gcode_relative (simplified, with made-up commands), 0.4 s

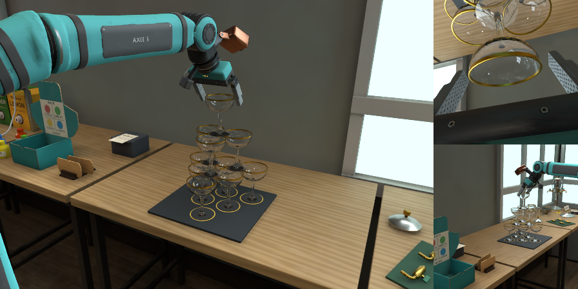R 685 99 333, 55 15 -82, -26 97 0, 110. Camera 6 -567 540, 66 66 -34, 71 -70 1

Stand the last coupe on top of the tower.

G91 G1 X-11.6 Y-3.4 Z26.0
